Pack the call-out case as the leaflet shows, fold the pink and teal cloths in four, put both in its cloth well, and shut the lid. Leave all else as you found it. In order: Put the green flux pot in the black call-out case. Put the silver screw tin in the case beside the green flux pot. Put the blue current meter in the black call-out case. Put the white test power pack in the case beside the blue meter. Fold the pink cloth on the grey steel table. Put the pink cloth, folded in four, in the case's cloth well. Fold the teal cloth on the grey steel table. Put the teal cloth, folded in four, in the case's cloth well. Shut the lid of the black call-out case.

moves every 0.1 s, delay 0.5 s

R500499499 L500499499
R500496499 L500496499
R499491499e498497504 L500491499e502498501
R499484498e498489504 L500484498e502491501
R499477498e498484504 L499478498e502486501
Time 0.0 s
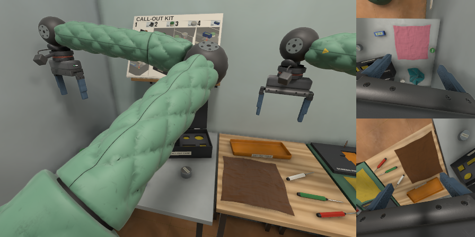C526 R582560375500600500411500545110e660524278 L401551405500600500411500545110e516515363 E526526

R500474498e498484505 L499475498e501485501
R500475499e498483505 L500474499e501484501
R500478499e498483505 L500477499e502485501
R500479499e498483505 L500478499e502485501
R500479499e498485505 L500479499e502486501
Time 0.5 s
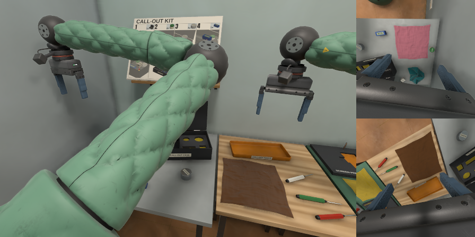C526 R582559375500600500411500545110e660523278 L400550405500600500411500545110e516515363 E526526

R500478499e498485505 L500478498e502486501
R500478498e498484505 L499479498e502486501
R499479498e498484505 L499479498e502486501
R499479499e498484505 L500479499e502486501
R500478499e498484505 L500478499e502486501
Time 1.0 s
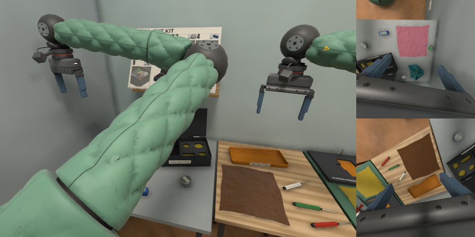C526 R582558375500600500411500545110e660523278 L401549405500600500411500545110e516514363 E526526

R500480498e499486505 L500480499e502487501
R500484498e499487505 L500484498e503488502
R500492499e499493505 L500492498e503495502
R500497499
hold
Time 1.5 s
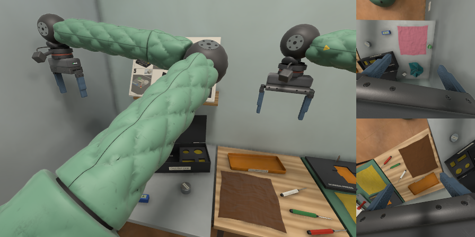C526 R582558375500600500411500545110e660524278 L401549405500600500411500545110e516515363 E526526

hold
L499497499
hold
B501498503
B504493510
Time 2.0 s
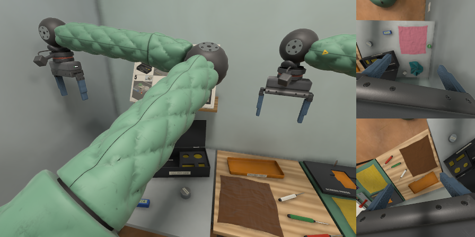C526 R582561375500600500411500545110e660524278 L401551405500600500411500545110e516515363 E526526

B509487519
B513481528
B517474537
B520469544
B523466550
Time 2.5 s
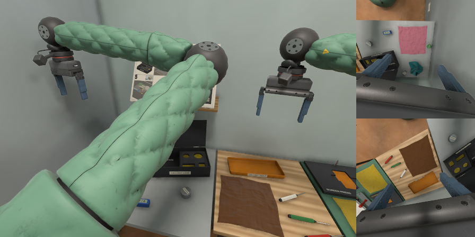C526 R582560375500600500411500545110e661524278 L401551405500600500411500545110e517515363 E526526

B525462555
B528459560
B530457564
B530457564
B530456565
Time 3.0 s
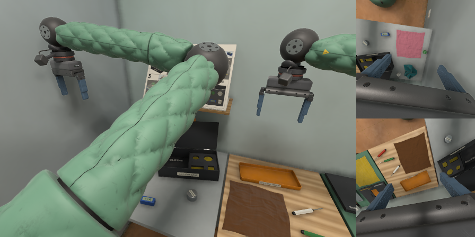C526 R582561375500600500411500545110e660524278 L401551405500600500411500545110e516516363 E526526

B529458562
B528460560
B527461558
B523466550
B520470544
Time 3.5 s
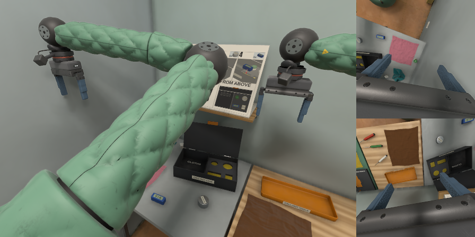C526 R582561375500600500411500545110e660524278 L400551405500600500411500545110e516515363 E526526

B517475537
B513481528
B509486519
B504493510
hold
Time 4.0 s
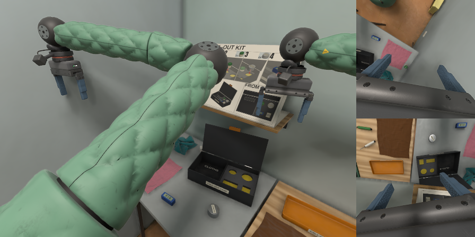C526 R582560375500600500411500545110e659524274 L400551405500600500411500545110e516515362 E526526

hold
hold
hold
hold
hold
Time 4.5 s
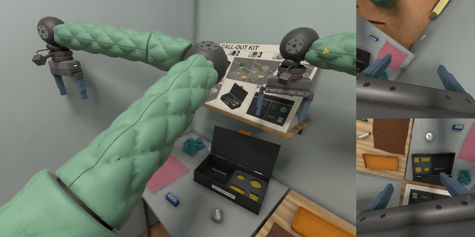C526 R582560375500600500411500545110e659523277 L400551404500600500411500545110e515515363 E526526

hold
hold
hold
hold
L500499499 E496509
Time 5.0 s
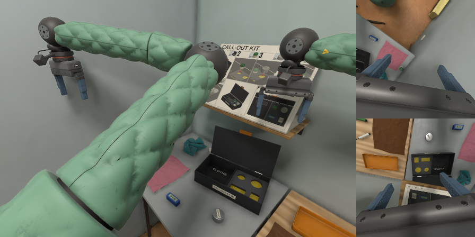C526 R582560375500600500411500545110e660524277 L400551405500600500411500545110e516515363 E526526

R500499499 E487530
E478550
E476554
E483539
hold
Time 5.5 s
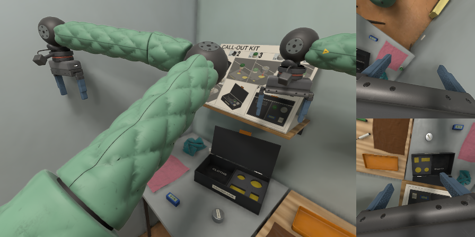C526 R582560375500600500410500545110e660524278 L400551404500600500410500545110e516515363 E526526

hold
hold
hold
hold
hold
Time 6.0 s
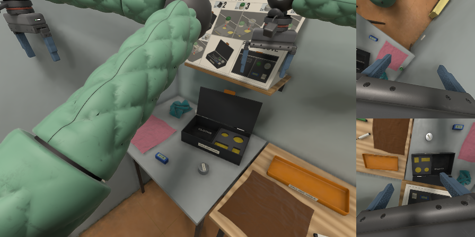C539 R567556384500600500407500536110e655519294 L384546396500600500407500536110e503511365 E521538

R502504492500502500500 L498491499500501503500
R504512484500504500491 L495480499500502508496
R508524470500507500500 L493464499497504515500
R511534459500510500483 L492449500494505522492
R514541451500512500500 L493438501492505527500e518520497
R515544448500512500492e528521468 L496433503491505530496
R514545447500512500500 L501433505490505530500
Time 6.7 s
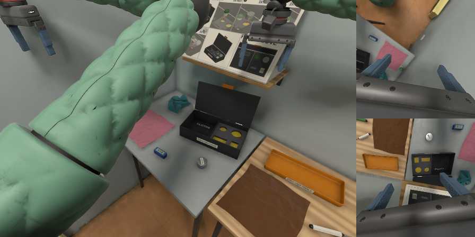C539 R567556383500600500407500537110e655519294 L383545396499600500407499536110e503511365 E520539

R513545447500513500492 L505435507490505530495
R512544448500513500500 L509438510489504531500
R512544448499513500492e522526465 L513440513489503531496
R512545448499513500500e520524463 L517444517489503531500e498557513
R512545448500513500493e519524461 L520447520488503531495e486571519
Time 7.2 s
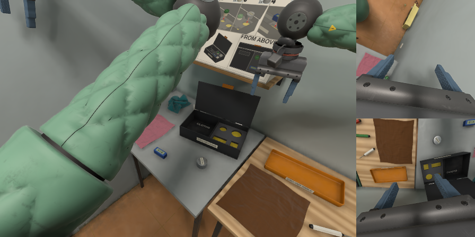C539 R573578360500600500416500555085e670530277 L379515398454588490420463547098e511519364 E520539

R510541452500512500500e516524463 L523455524488503530500e483567517
R509537456499511500500e514523465 L527458528488503530495
R507526467499508500500e509518474 L530463530488504530500
R504516479500505500500e506512483 L533468533488504530495
R501507490 L534475537488504530500
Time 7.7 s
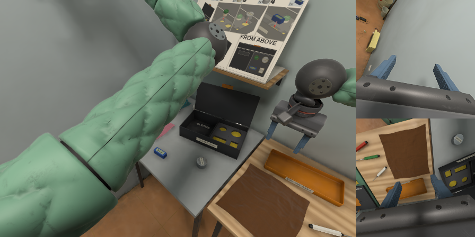C539 R580603332500600500432500573062e682542256 L387483405414547482452437561084e512543368 E520539

R499501497500501500497 L534481542488505531500
R498499500499500500497 L534490545487505530500
R498498500 L536495547487506530500
L537501548486507530500
L537507549486507529500
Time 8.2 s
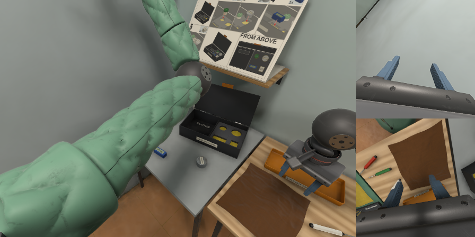C539 R584617315500600501444500583062e686548243 L404461421402491483493437577074e507566371 E520539

L536513549486507528500
L536520550485508529500e457546498
L535526549485509528500
L535532548484509528500
L534538546483509527500
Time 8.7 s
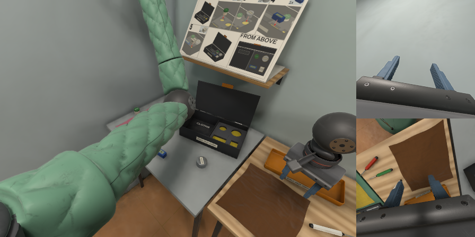C539 R584618314500600500444500583059e686549242 L423458443417444499527460587074e497588372 E520539

L532540542483509526500
L533545539483509527500
L531549536482509527500
L530555534481509526500
L529558529481509526500
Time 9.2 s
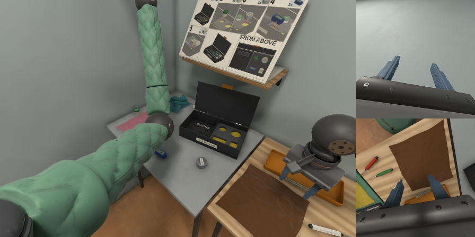C539 R584619314500600500444500583059e687549242 L446473471461413531551508586074e471616370 E520539

L527560524481508525500
L524563520481507525500
L523566516480507526500
L519569512480507526500
L515572507480506526500e428474494
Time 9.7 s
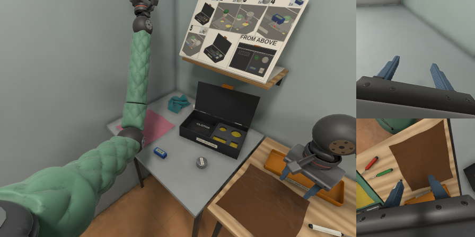C539 R585619314500600500444500583059e687549242 L465499491509421561547558567074e438628367 E520539

L511575504480505526500e436471495
L507575499480504527500e447470496
L502575496480503527500e457471497
L497575492480502527500e466475497
L492576489480501527500e475479498
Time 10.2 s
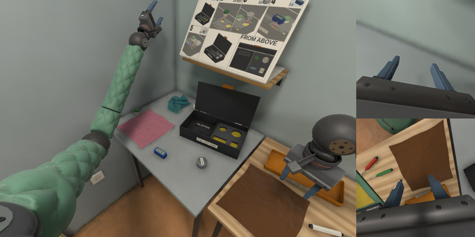C539 R585619314500600500444500583059e687549242 L478535501546460579518591536074e403625362 E520539

L486572485481500527500e481483498
L480569483482500527500e486485499
L474566481482499527500e488487499
L469564478482498528500e491488500
L463561475483497528500e492490500
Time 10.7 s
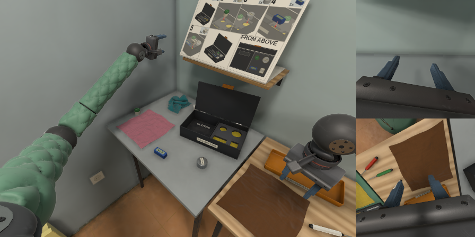C539 R585618314500600500444500583059e687549242 L480576500556515581472596502074e381613358 E520539

L459555475484496527500e494492500
L453552472484496528500e494492500
L450545472485496528500e494491500
L449538472487495527500
L454528475489495524500
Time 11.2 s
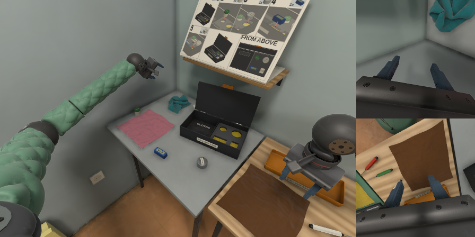C539 R585619315500600500444500583059e688549242 L467614491534564569430566473074e370606356 E520539

L465519479491496518500
L479509487495497511500
L491503494498499505500
hold
hold
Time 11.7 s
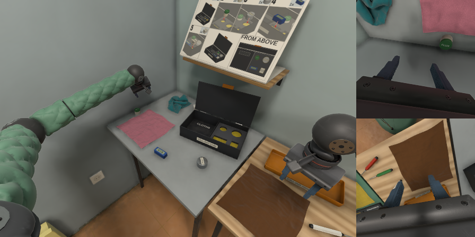C539 R585618315500600500444500583059e688549243 L441639477490586551412516456074e363601353 E520539

hold
hold
L500497498
R501498498 L501496498
R501498497 L501496498
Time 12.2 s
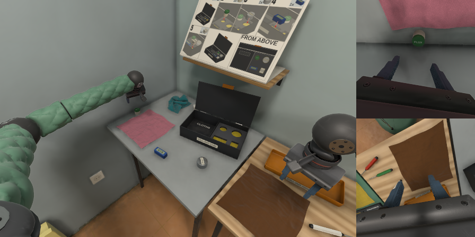C539 R585618315500600500444500583059e688549242 L432644473476587544412500452074e362600352 E520539

hold
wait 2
L501505499500500500494
L501514499500500500484
L501524499
L500529499500499501500
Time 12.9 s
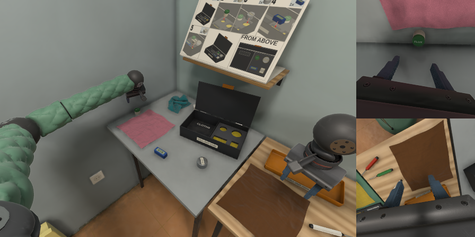C539 R585618314500600500444500583059e688549242 L433643473476587544412500452074e362600352 E520539

L500528498
L501524498500500500500
L500518499e508507502
L500515498e508506503
L501506499
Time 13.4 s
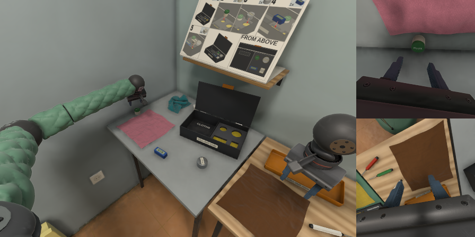C539 R585618314500600500444500583059e688549242 L433653473476587544412500452058e364604352 E520539

hold
hold
L500498498500500500471
hold
L500498499
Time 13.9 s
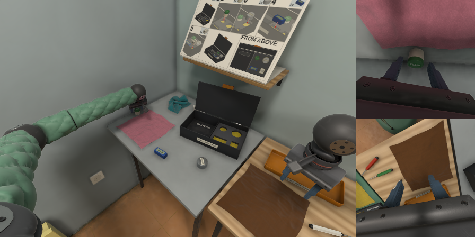C539 R585618314500600500444500583059e688549242 L433664472476587544412500452058e365607351 E520539

hold
hold
hold
L501491499
L502482498500500500490
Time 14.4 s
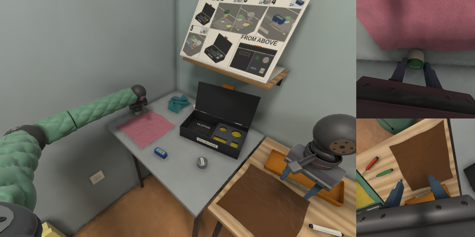C539 R585618314500600500444500583059e688549242 L433664472476587544412500452036e365607351 E520539

L506471496500501500500
L514465494500503500500
L531471488500507500500
L548482481500511500500e514502510
L557489478500513500500e518504512
L560490478500514500500
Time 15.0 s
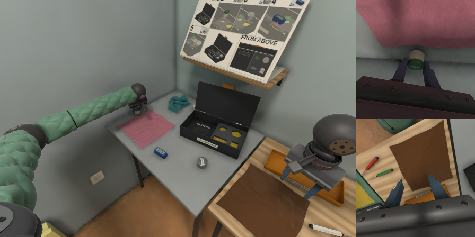C539 R585618314500600500444500583059e688549242 L433659472476587543412500452035e364605351 E520539

L558491478500513500500
L559490476500513500500
L558490476500514500500e525507513
L557491477500514499500e527506514
L557491478500513499500e530508514
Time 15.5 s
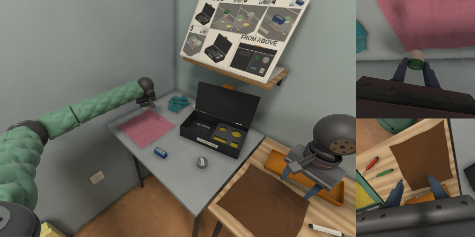C539 R585618314500600500444500583059e688549242 L452649465483587547406500466035e368604354 E520539

L558492477500513500500e533509514
L559494477500514500500e535509514
L558496477500514500500e536509513
L559497477500514500500e538509513
L558498477500513500500e539509512
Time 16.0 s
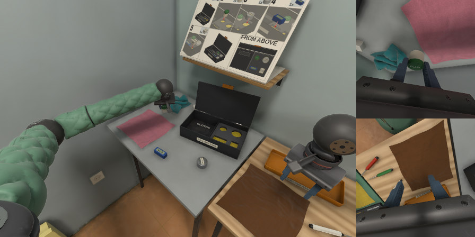C539 R585618314500600500444500583059e687549242 L486644452496587550400500493035e381609361 E520539

L558499477500513499500e539509511
L559499476500514499500e541508511
L557499477500514499500e540507509
L556500477500513500500e543506508
L554499478500513500500e543505507
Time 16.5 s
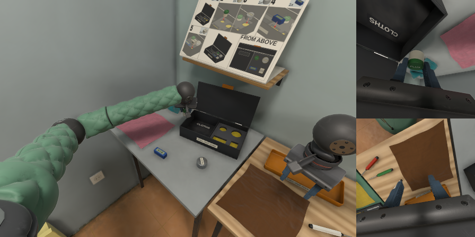C539 R585619314500600500444500583059e687549242 L517643440508587549402499518035e398613367 E520539

L549498480500511500500e539504506
L536499485500508499500e530503504
L521499491500505499500
L508499495500503499500
hold
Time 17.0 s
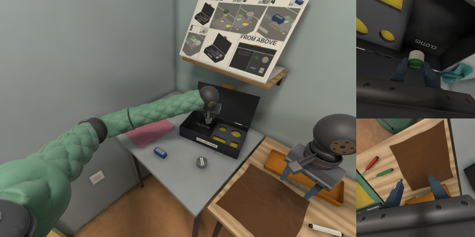C539 R585618314500600500444500583059e687549242 L548643428520587545409499542035e418615372 E520539

hold
hold
hold
hold
L498498500
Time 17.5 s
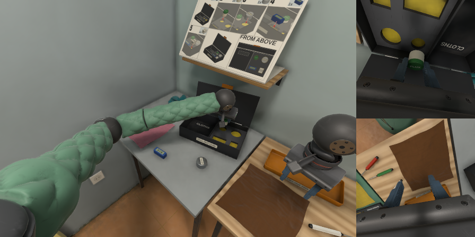C539 R585618314500600500444500583059e686549242 L562643422526587543414500552035e426616373 E520539

L497499500
L497499500
hold
hold
hold
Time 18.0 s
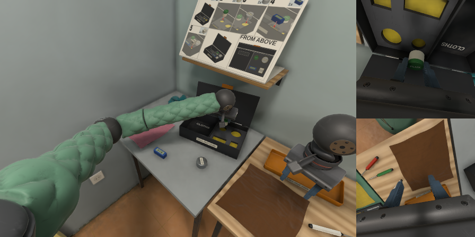C539 R585618314500600500444500583059e687549242 L562643422526587543414500552035e426616373 E520539

L500505498504500498500
L500512498507500496500
L499517498509500495500
L499514499509500495500
L499513498506500497500
